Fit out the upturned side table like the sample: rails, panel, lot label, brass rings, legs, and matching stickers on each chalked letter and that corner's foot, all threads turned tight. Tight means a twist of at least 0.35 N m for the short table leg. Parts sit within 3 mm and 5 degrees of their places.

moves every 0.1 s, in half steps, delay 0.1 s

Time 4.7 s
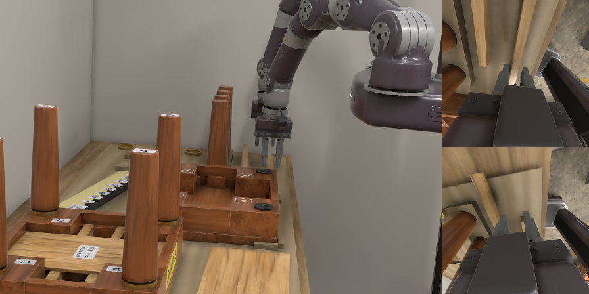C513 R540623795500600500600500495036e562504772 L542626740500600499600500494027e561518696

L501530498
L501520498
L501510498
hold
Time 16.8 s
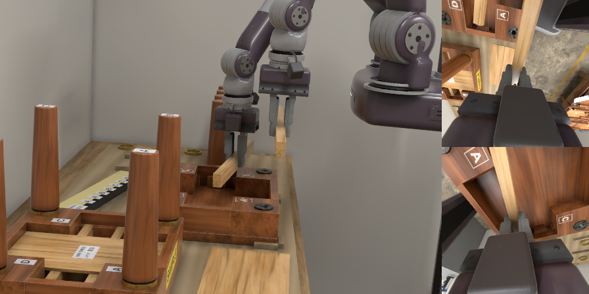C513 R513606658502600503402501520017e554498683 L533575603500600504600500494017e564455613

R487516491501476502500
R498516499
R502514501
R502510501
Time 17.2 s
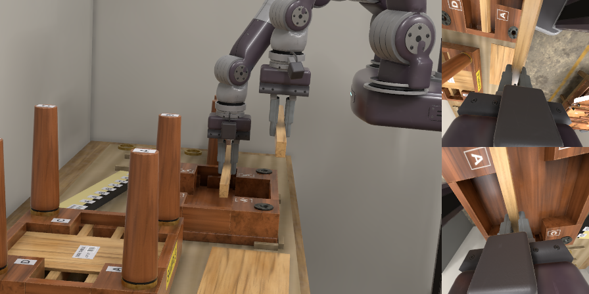C513 R510610657501600504400500505017e552503681 L533575603500600504600500494017e564455613

R502506501
R502502501
hold
hold
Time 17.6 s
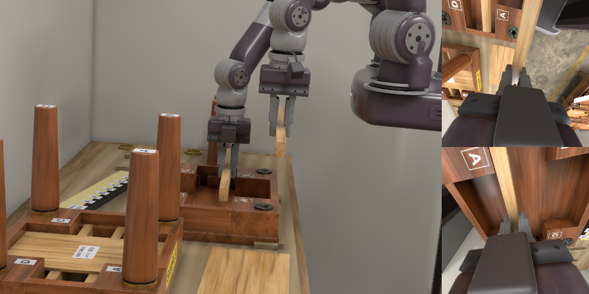C513 R510611656500600503400500505017e551505680 L533575603500600504600500494017e564455613

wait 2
R503498503 L503498503
L503498505
R501498504
L503496503
hold
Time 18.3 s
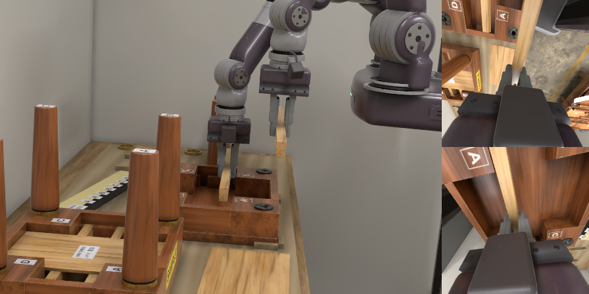C513 R510611657501600503400500505017e551505680 L533575604500600504600500494017e563455613

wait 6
R506502498501502502500
R508508498
R506514498
R502514499
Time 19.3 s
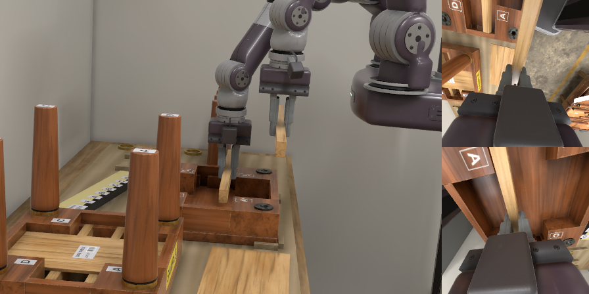C513 R510612656500600504400500506017e552505680 L533575604500600504600500494017e564455613

R501508496
R502504493
R503508495496500501500
R502514499494500502500
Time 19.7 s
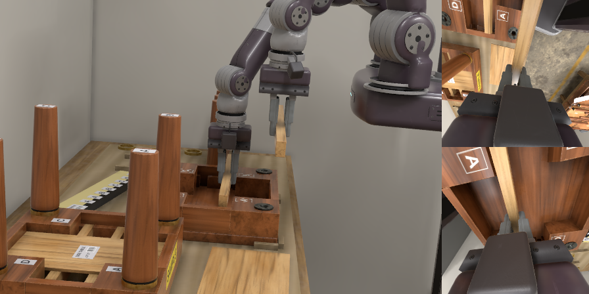C513 R510615655500600504400500506017e551508679 L533575604500600504600500494017e564455613

R502516501494500502500
R503518503 L502498501
R503518503
R503520503
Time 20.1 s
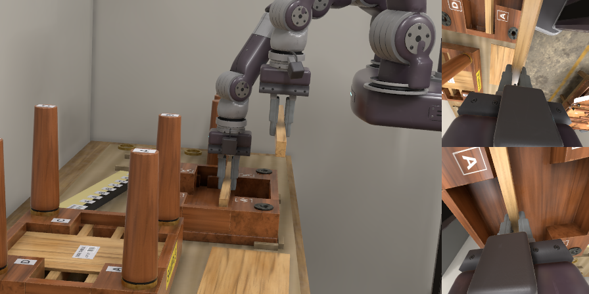C513 R510619655499600500400499506017e551510680 L533575604500600504600500494017e564455613

R502518501
R502514501
hold
R502500501
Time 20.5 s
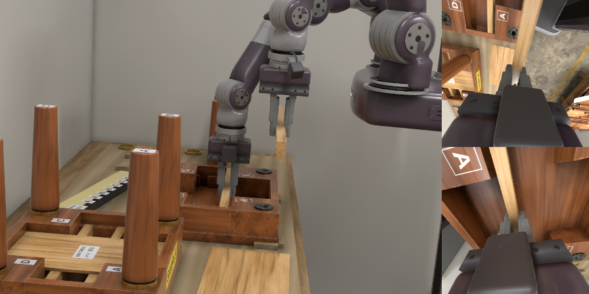C513 R510623655499600501400499506017e550514679 L533575604500600504600500494017e564455613

hold
hold
R502506501
R503514503
R503518503
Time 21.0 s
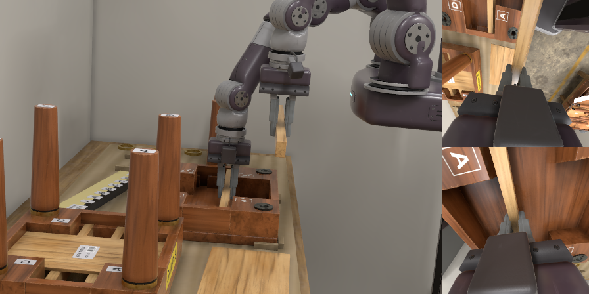C513 R510624655499600500400499506017e550514679 L533575604500600504600500494017e564455613

R502516501
R502512501
R502508501500500500513
hold
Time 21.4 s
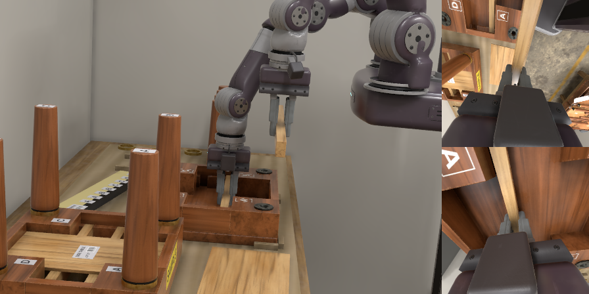C513 R510628655499600501400499506017e549518679 L533575604500600504600500494017e564455613

hold
hold
R502496501
R502486501
R502472501
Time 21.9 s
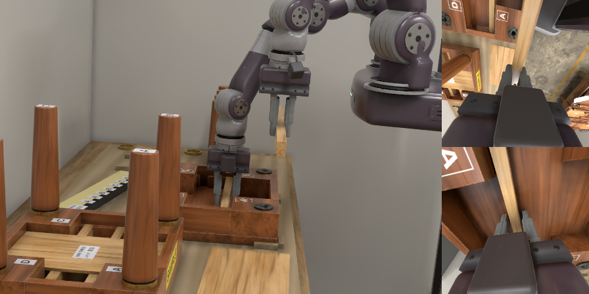C513 R510628655499600501400499506030e549518679 L533575604500600504600500494017e564455613

R502452501
R507440504
R526444520
R549456537
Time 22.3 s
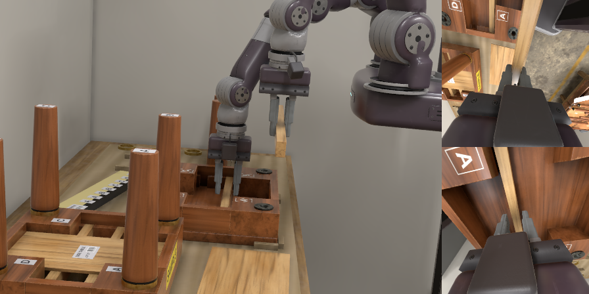C513 R511620656499600500400499506030e551510680 L533575604500600504600500494017e564455613

R562468548
R567472548
R567474550
R565474549 L497500503
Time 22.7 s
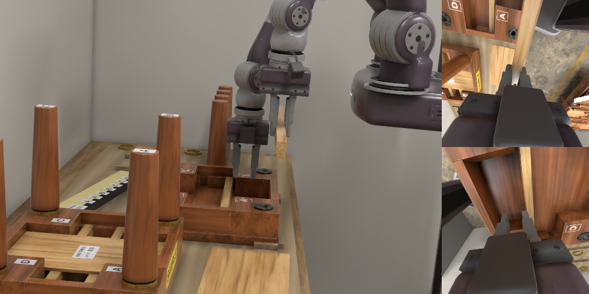C513 R522612664499600500400499506030e556497684 L533575604500600504600500494017e564455613

R552480540 L467516515500498500500
R536486528 L434532530
R519494516 L417542547501498502500
L418544557501498502500
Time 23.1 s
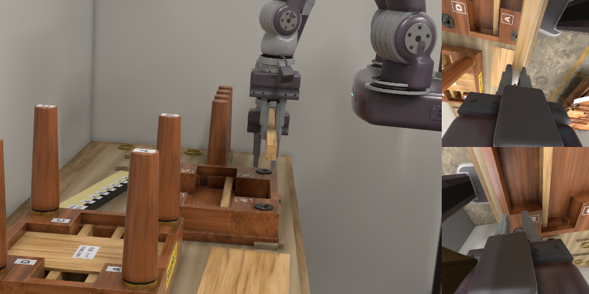C513 R533608672499600500400499506030e561489688 L527578607501600504600499495017e556459614

L429544567
L439542574
L447542580
L450542584502502501500
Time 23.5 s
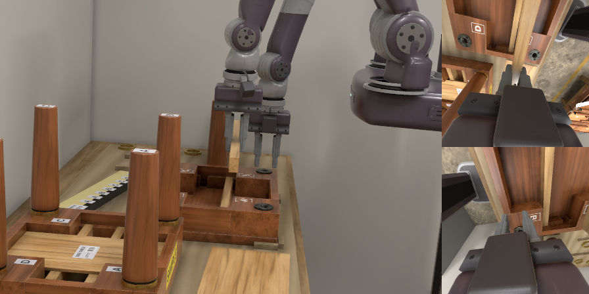C513 R533608672499600501400499506030e561489688 L511588620501600503600499496017e542468620

L455542587
R502498501 L457544588502502501500
L459548587
L462548583
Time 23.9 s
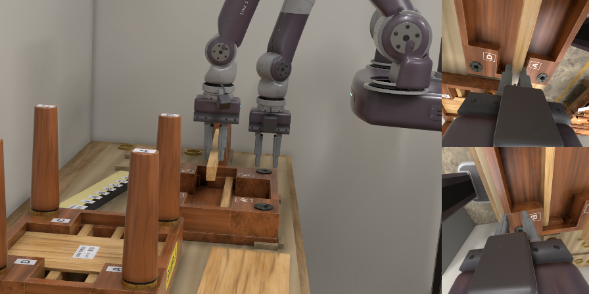C513 R533608672499600501400499506030e561489688 L501598637501600503600499495017e533478631

L473544563
L484536541
L493526519
L498518507
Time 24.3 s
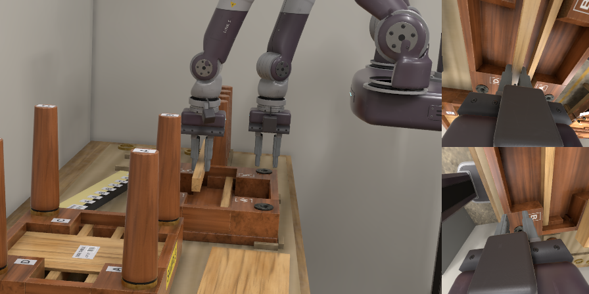C513 R533608673499600500400499506030e561489688 L495608650501600504600499495017e527489640

L502514501
L502510501
L502506501
hold
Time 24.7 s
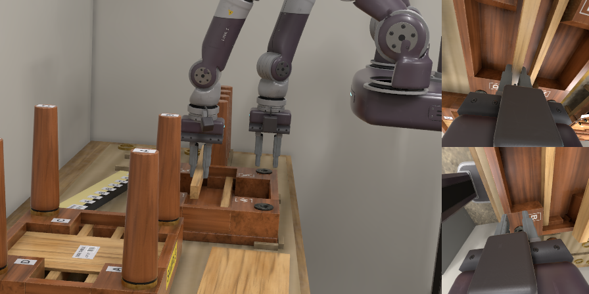C513 R533608672499600501400499506030e561489688 L494612651500600504600500495017e526492641

hold
hold
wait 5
L501504498500502500500
L499510496
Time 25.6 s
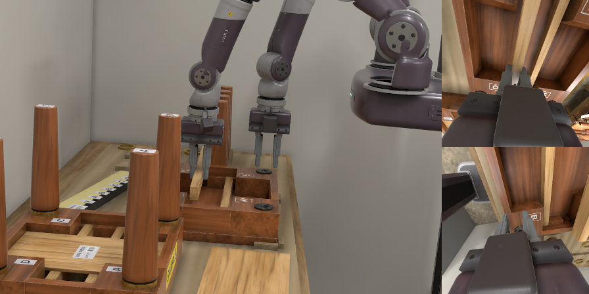C513 R533608672499600501400499506030e561489688 L494612651500600504600500495017e526492641

L499514498498502499500
L502514499
L501508496
L502502491
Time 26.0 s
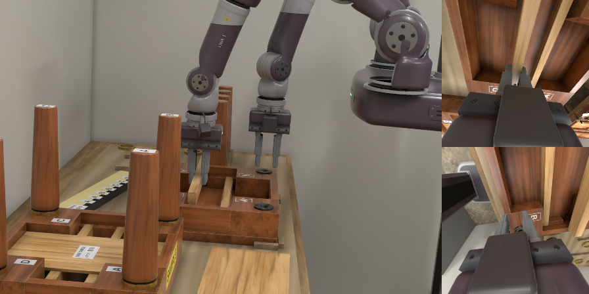C513 R533608672499600501400499506030e561489688 L494615650501600503600499493017e525495641

L503506495498500501500
L502512499494500502500
L502518501
L501518504
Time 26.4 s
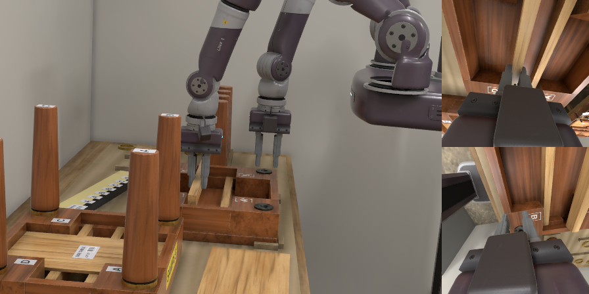C513 R533608673499600500400499506030e561489688 L494618649501600500600499493017e524497641

L503520503
L502518501
L502516501
L502514501500500500500
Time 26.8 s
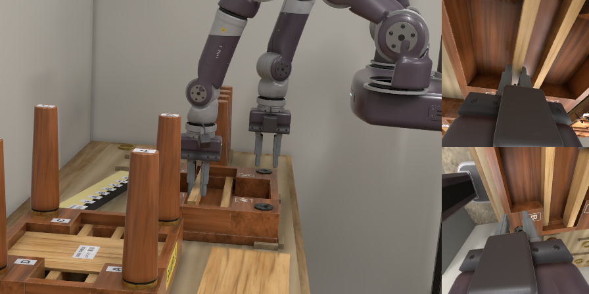C513 R533608672499600501400499506030e561489688 L494622649500600499600500493017e523501642

L502510501
hold
hold
hold
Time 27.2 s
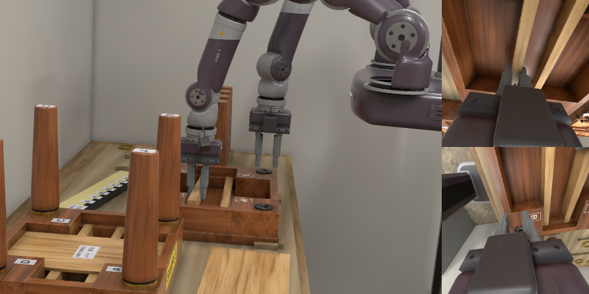C513 R533608672499600500400499506030e561489688 L494624649500600499600500493017e522503642

L502480499508500500500
L502460499515500500500
L502446501515500500500
L505446503510500499500
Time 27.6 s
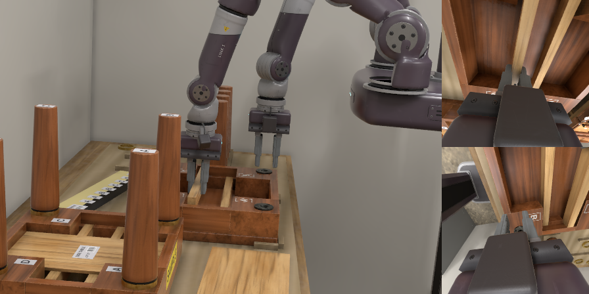C513 R533608672500600500400500506030e561489688 L494619649500600506600500493017e523499640

L503458503506500498500
L501478504504500499500
L499490504
L501496504502500499500
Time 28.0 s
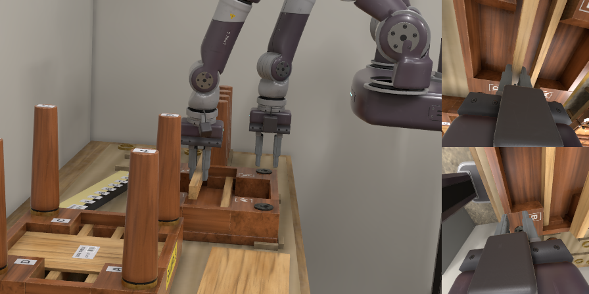C513 R533608672499600501400499506030e561489688 L494612650501599510600500493017e525493638

hold
hold
hold
hold
hold
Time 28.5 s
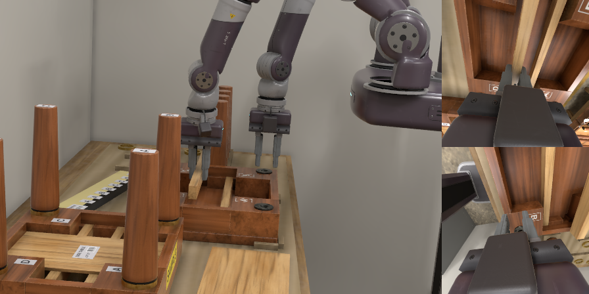C513 R533608672499600501400499506030e561489688 L494612650501599511600499493017e525493638

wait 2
L502502501
L502508501502498499500
L502512501
L502514499
L501510496
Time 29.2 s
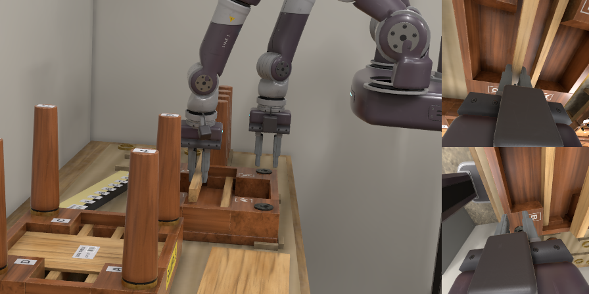C513 R533608672499600501400499506030e561489688 L494614650502599511600499494017e525495637

L502504493
L503504495496500501500
L502512499494500502500
L502518501
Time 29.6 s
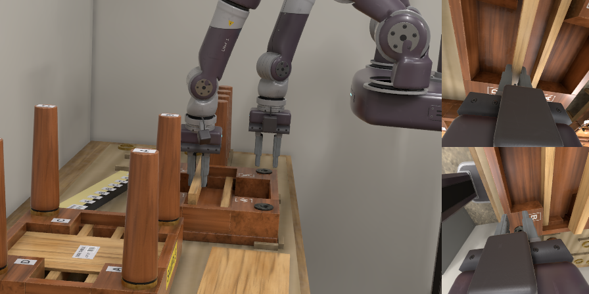C513 R533608673499600500400499506030e561489688 L494616649501599510600499494017e524496637

L502520501498500501500
L502518501
L502518501
L501516502
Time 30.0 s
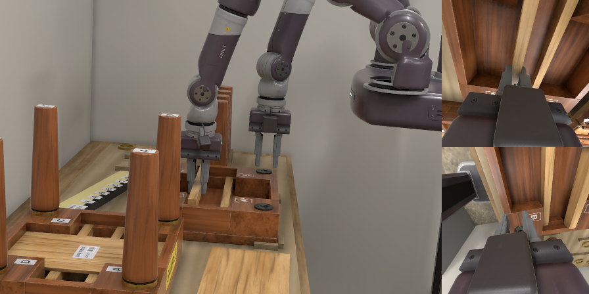C513 R533608672499600501400499506030e561489688 L494621649501600508600499494017e523500639

L502514501
hold
hold
hold
